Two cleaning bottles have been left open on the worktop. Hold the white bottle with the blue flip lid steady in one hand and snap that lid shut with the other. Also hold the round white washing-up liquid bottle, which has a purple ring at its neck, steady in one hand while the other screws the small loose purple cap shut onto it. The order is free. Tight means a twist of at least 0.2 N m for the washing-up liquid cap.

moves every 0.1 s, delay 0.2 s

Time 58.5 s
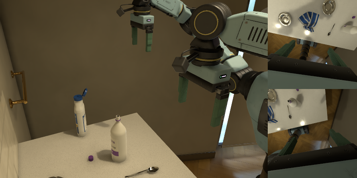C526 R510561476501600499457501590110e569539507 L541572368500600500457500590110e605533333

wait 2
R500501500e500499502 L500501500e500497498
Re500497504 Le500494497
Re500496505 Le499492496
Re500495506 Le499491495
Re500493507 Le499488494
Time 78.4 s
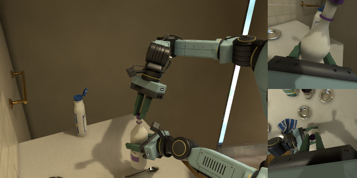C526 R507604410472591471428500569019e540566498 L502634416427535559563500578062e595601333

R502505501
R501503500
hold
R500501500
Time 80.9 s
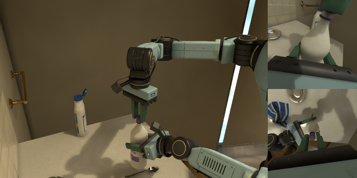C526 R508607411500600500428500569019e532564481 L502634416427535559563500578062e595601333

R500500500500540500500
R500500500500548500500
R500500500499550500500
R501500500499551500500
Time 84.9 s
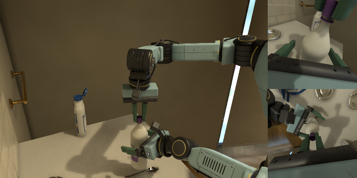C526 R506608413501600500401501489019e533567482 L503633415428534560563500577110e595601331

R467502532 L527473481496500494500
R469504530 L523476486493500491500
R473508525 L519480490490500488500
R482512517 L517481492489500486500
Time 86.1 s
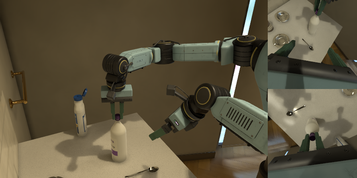C526 R487619431500600500401500489019e535570488 L525609401448575541561499579110e590567314

R500500500500500500540 L507491497495500493460
R500500500500500500540 L514483493490500487460
R500500500500500500540 L517479492489499485460
R500498500499500500540 L518480493489499485460
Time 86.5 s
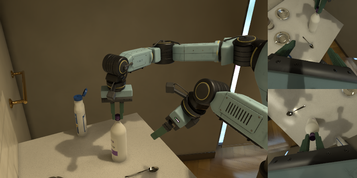C526 R487619431500600500401500489033e535570488 L528605399456583535561499579094e589561316

R500489502496501501540 L518480492488500485460
R500482505492502501540 L517479492488500485460
R499487508488503501534 L517478492488500485460
R498497510485504502500 L518479492489499485463
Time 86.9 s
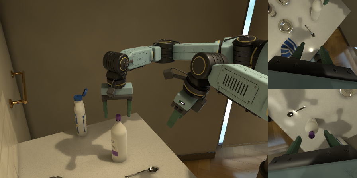C526 R487614432499600494400499491091e537568491 L536596396476595519560499580037e587549322

R497503511484505502500 L517479492489499485500
R497505512483506503500 L516480492489500486500
R496506512483507503500 L510487495493500492500
R496507513484508503500
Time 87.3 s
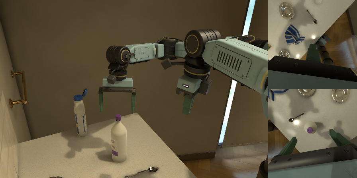C526 R486615437494595471400494499110e544570504 L543587392498600502559499581000e586541330

R496506512484509503500
R495506512485510503500
R494506514486511503500
R494506514486511503500
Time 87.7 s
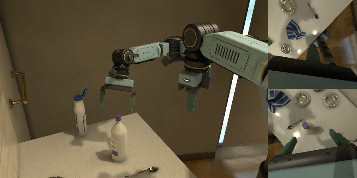C526 R484618442485585450402491515110e553570514 L544585392500600500559500581000e585540331

R493506514486512504500
R492506514487513504500
R492506515489513504500
R491506514489514504500
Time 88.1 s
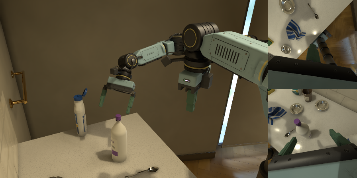C526 R481620448470572438407491535110e560568521 L544586392500600500559500581000e585540331

R490507515490515505500
R490507515491515505500
R490507515491515504500
R489506516492516505500
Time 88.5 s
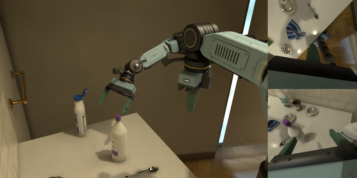C526 R477623455451560437418492556110e565565525 L544586392500600500559500581000e585540331

R488506516493516505500
R489506514493515504500
R492505510495511503500
R495503507498507502500e498497499 Le501500500
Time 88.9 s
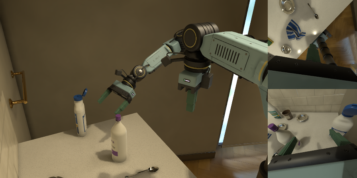C526 R472626462433549444434495575110e567565526 L544586392500600500559500581000e585540331

R496503506499506501500e497496500
R495501506499506502500e498497500
R497503506499505501500e499500499
R497503505499505501500e499501500
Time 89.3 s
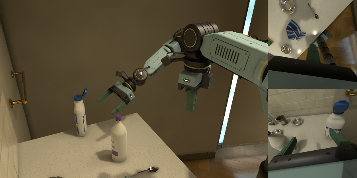C526 R469627464426546450442495581110e566564526 L544586392500600500559500581000e585540331

R496503506498506502500e498502499
R493504509497510503500e497502498
R490506514497515503500
R488507515497518503500
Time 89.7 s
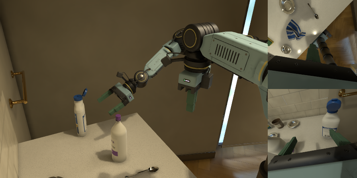C526 R467629468420542457451497587110e565565525 L544585392500600500559500581000e585540331

R488508516497518504500
R489507516497518504500
R490506515497517503500
R494504509499510502500
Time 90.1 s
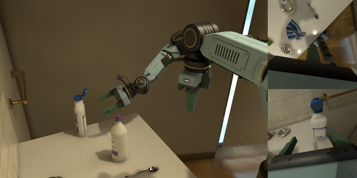C526 R462632475409536479477499597110e562568522 L544586392500600500559500581000e585540331

hold
R500500500500501500500
hold
hold
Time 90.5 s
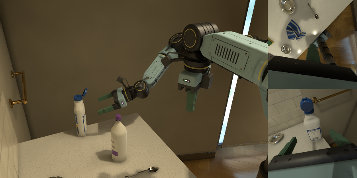C526 R461633477407534487486500599110e560570521 L544586392500600500559500581000e585540331

R483506498
R467513497
R461516496e476515474
R461515496
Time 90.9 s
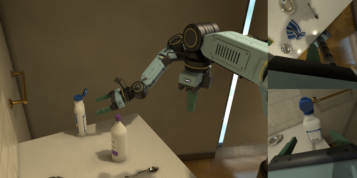C526 R453635476407534487486500599110e556573517 L544585392499600500559500581000e585540331

R462513496
R466513497
R471511497
R477509498
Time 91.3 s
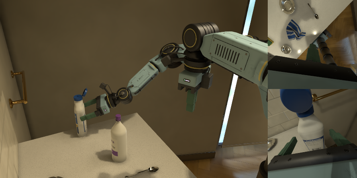C526 R437642474407534487486500599110e547581503 L544585392499600500559500581000e586540331

R488506499
hold
hold
hold
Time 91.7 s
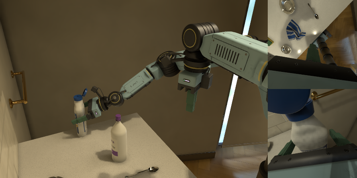C526 R431644474407534487486500599110e544586496 L544586392500600500559500581000e585540331

R500500500500500500460
R500500500500500500460
R500500500500500500460
R500500500500500500460
R500500500500500500460
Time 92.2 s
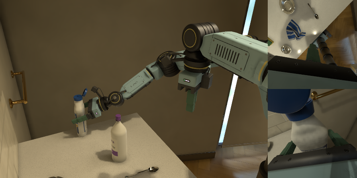C526 R431644474407534487486500599087e544586496 L544586392500600500559500581000e585540331

R500500500500500500490
R500498500500500500490
R500489500500500500490
R500478500
R499471501
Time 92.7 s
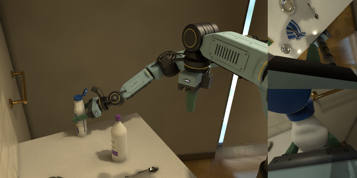C526 R431644474407534487486500599078e544584497 L544586392500600500559500581000e585540331

R501472500e499479510
R501482500e499485506
R500493500
hold
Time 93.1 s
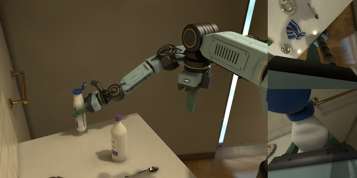C526 R431633474407534487486500599078e544576501 L544586392500600500559500581000e585540331

L501500500
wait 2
R501497500
L501500499
hold
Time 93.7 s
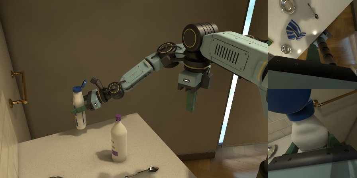C526 R431633474407534487486500599078e544576501 L544586392500600500559500581000e585540331

hold
hold
R523499494500496500500 L500500502
R545499488500492500500 L499500505
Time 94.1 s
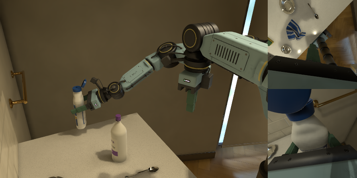C526 R431633474407534487486500599078e544576501 L544586392500600500559500581000e586540331

R553497487500491500500 L500499506
R552497486500491500500 L499499505
R551499485500491500500 L497500504
R551499485500491500500 L497500504
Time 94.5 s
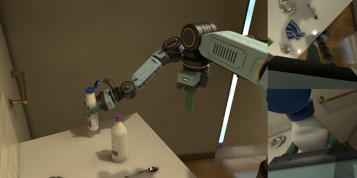C526 R452633469409534476474500597078e554572515 L543586394500600500559500581000e585540333

R551498485500491500500 L499500505
R552498485500491500500 L499500506
R552499485500491500500 L498500505
R551500485500491500500 L498500504
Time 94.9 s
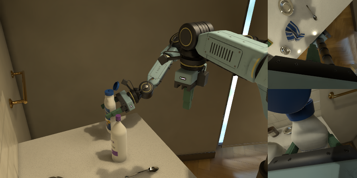C526 R474632462413535464462500592078e564567524 L542586396500600500559500581000e584540336

R549499482499491500500 L498500504
R545499477499491500500 L498499505
R538499469500491500500 L498499505
R530500460500491500500 L498500505
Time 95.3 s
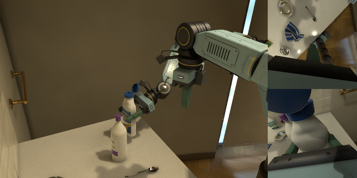C526 R496632455419534453450500587078e570564528 L541586398500600500559500581000e584540338

R524499453500491500500 L498500504
R522499450500491500500e481514486 L498500505
R521499449500490500500e478514482 L498500505
R520498449500491500500 L498500505
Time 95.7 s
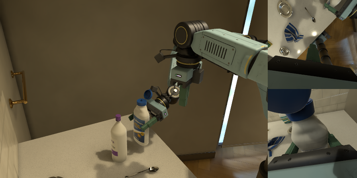C526 R507633435426534443439500579078e565569524 L540586401500600500559500581000e584540341

R520499450500491499500 L498500505
R521499449500491500500 L498500505
R520498451500491500500e477516471 L498500505
R521499450500491500500e476514468 L498500505
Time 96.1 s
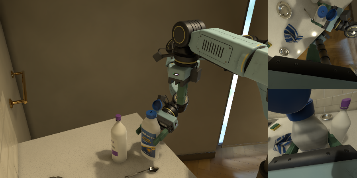C526 R516633413434534433429500570078e555576515 L539586403500600500559500581000e583540344

R520498451500491500500e478514465 L498500505
R519499454500492500500e480512466 L498500504
R512499472500495500500 L499500503
R504498491
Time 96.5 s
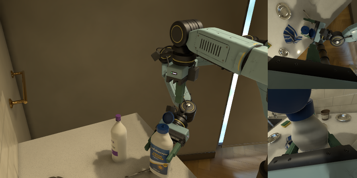C526 R524633391443534425420500560078e545582500 L538586405500600500559500581000e583540347

hold
R500498502
hold
hold
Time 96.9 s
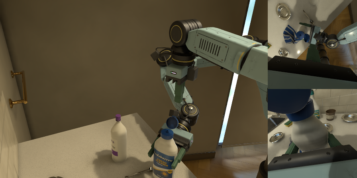C526 R525633389445534424419500559078e544583498 L538586406500600500559500581000e583540347

hold
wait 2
R500500500
hold
hold
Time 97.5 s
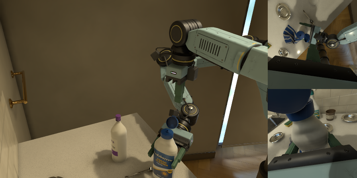C526 R525633389445534424419500559078e544583498 L538586405500600500559500581000e583540347

L503518504
R501498500 L505536507
L503539505
L499531499
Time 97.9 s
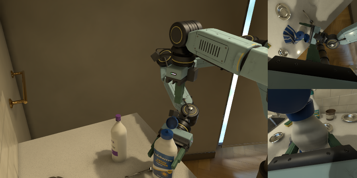C526 R525633389445534424419500559078e544583498 L538591406500600500559500581000e582544347

L496516494
L493502490
L492495488
L491494487
